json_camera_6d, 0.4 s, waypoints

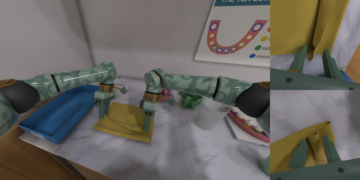R 53 159 438, -14 98 16, -27 12 -95, 34. L -152 120 487, -14 98 17, -27 13 -96, 34. Base. Head 2 36. Camera 417, 0 -81 -59
{"right": {"position": [0.053, 0.159, 0.438], "rotation": [0.952, 0.179, -0.250, -0.273, 0.120, -0.954], "gripper": 0.034}, "left": {"position": [-0.152, 0.120, 0.487], "rotation": [0.954, 0.176, -0.243, -0.267, 0.128, -0.955], "gripper": 0.034}, "base": [0.000, 0.000, 0.000], "head": [0.036, 0.629]}

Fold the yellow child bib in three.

{"right": {"position": [0.052, 0.159, 0.436], "rotation": [0.952, 0.180, -0.249, -0.275, 0.138, -0.952], "gripper": 0.034}, "left": {"position": [-0.152, 0.120, 0.485], "rotation": [0.954, 0.176, -0.243, -0.269, 0.141, -0.953], "gripper": 0.034}, "base": [0.000, 0.000, 0.000], "head": [0.036, 0.630]}
